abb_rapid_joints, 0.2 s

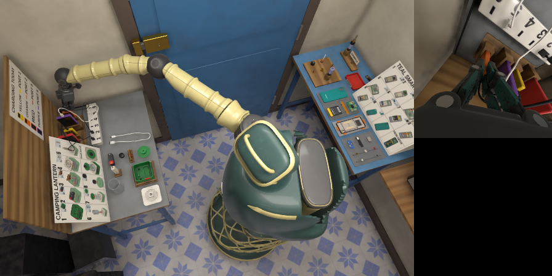R joints 102 40 60 48 123 62 149, 1030 -491 964, 31 19 -93, -52 86 0, 8. Torso joints 634. Base. Camera 252 319 2322, 1 -41 -91, -100 1 -1
MoveAbsJ [102.0,39.9,59.7,48.1,123.0,61.6,149.1], vmax, fine, tool0;
g_MoveTo 8.0;
Set_torso [633.6];
Set_base [0.0,0.0,0.0];

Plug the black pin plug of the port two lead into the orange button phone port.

MoveAbsJ [102.4,39.5,59.4,47.6,122.9,62.8,149.2], vmax, fine, tool0;
g_MoveTo 0.2;
